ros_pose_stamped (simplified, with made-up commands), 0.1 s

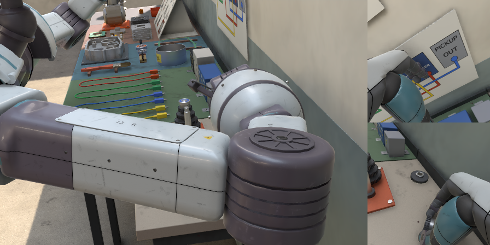R 592 107 24, -21 23 -95, 74 67 0, 16, tips 22 32 153, 23 83 155, 8 54 93. L 625 533 335, 0 0 -100, -100 0 0, 119, tips 21 13 152, 30 -130 154, 6 -130 154. Camera 343 -939 563, 12 91 -39, 98 -16 -9
right_pose: {position: {x: 0.5917, y: 0.1069, z: 0.0235}, orientation: {x: -0.399, y: -0.904, z: -0.061, w: 0.143}}
right_gripper: {position: 0.0162}
right_thumb: {thumb_x: 0.0219, thumb_y: 0.0322, thumb_z: 0.1534}
right_index: {index_x: 0.0231, index_y: 0.0830, index_z: 0.1550}
right_middle: {middle_x: 0.0080, middle_y: 0.0544, middle_z: 0.0927}
left_pose: {position: {x: 0.6251, y: 0.5327, z: 0.3348}, orientation: {x: 0.707, y: -0.707, z: 0.000, w: 0.000}}
left_gripper: {position: 0.1190}
left_thumb: {thumb_x: 0.0214, thumb_y: 0.0135, thumb_z: 0.1519}
left_index: {index_x: 0.0299, index_y: -0.1296, index_z: 0.1536}
left_middle: {middle_x: 0.0058, middle_y: -0.1301, middle_z: 0.1545}

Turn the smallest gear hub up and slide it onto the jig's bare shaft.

right_pose: {position: {x: 0.5916, y: 0.1068, z: 0.0235}, orientation: {x: -0.399, y: -0.904, z: -0.061, w: 0.143}}
right_gripper: {position: 0.0139}
right_thumb: {thumb_x: 0.0209, thumb_y: 0.0322, thumb_z: 0.1534}
right_index: {index_x: 0.0231, index_y: 0.0820, index_z: 0.1550}
right_middle: {middle_x: 0.0078, middle_y: 0.0546, middle_z: 0.0930}
